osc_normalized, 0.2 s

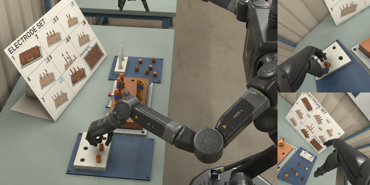R 550 -289 321, 0 0 -100, 100 0 0, 96, tips 15 -12 123, 24 105 124, 6 106 125, -10 40 66, -22 39 59. L 611 291 61, 0 0 -100, -100 0 0, 26, tips 15 -26 125, 24 -68 125, 6 -67 125, -10 -40 66, -21 -39 60. Base. Camera 359 1396 1192, 8 -78 -62, -99 -10 0

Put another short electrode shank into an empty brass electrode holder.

[0.000, 0.000, 0.000, 0.000, 0.000, 0.000, -1.00, 0.000, 0.000, 0.000, 0.000, 0.000, 0.000, 0.000, 0.000, 0.000, 0.000, 0.000, 0.000, 0.000, 0.000, 0.000, -0.001, 0.004, -0.072, 0.000, 0.000, 0.000, 0.62, -0.001, -0.040, 0.000, 0.000, 0.025, 0.000, 0.000, 0.032, 0.000, 0.000, 0.000, 0.000, 0.000, 0.000, 0.000, 0.000, 0.000, 0.000]
